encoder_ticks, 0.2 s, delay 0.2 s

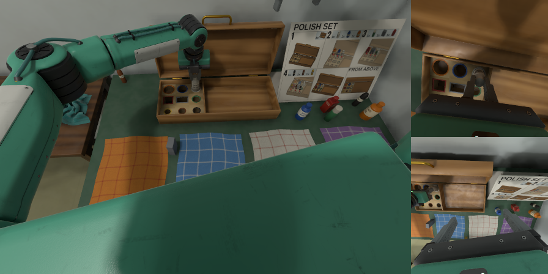R joints -35 131 34 93 123 -81 25, 585 -406 1154, 0 0 -100, 0 -100 0, 110. L joints 84 -2 -97 64 79 -76 57, 665 -123 884, 16 -3 -99, -20 -98 0, 20. Torso joints 637. Base. Head -15 62. Camera 118 -19 1409, 45 -12 -89, -26 -97 0
1652,3543,2439,3108,3444,1126,2330,110,3000,2022,942,2778,2945,1187,2697,20,637,0,0,2048,1877,2754

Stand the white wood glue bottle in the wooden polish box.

1652,3543,2439,3108,3444,1125,2330,110,2990,2020,938,2773,2938,1195,2696,0,637,0,0,2048,1877,2754
